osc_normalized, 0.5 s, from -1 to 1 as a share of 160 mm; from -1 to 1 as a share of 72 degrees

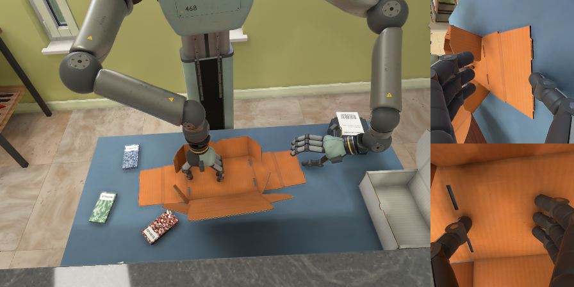R 456 -92 20, 0 2 -100, 5 100 2, 78, tips 0 -49 145, 23 47 146, 0 47 146, -23 47 146. L 464 242 51, -31 -79 -53, 19 49 -85, 69, tips 0 44 145, 23 -43 146, 0 -43 146, -23 -43 147. Base. Camera 1023 -93 858, -64 5 -77, 15 99 -6

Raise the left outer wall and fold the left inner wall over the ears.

[0.000, 0.000, 0.000, 0.000, 0.000, 0.000, 0.01, 0.000, -0.013, 0.006, 0.000, 0.007, 0.005, 0.000, 0.006, -0.006, 0.000, 0.007, 0.004, -0.001, -0.052, 0.000, 0.000, 0.000, 0.000, -0.11, 0.000, 0.000, 0.000, 0.000, 0.000, 0.000, 0.000, 0.000, 0.000, 0.000, 0.000, 0.000, 0.000, 0.000, 0.000]
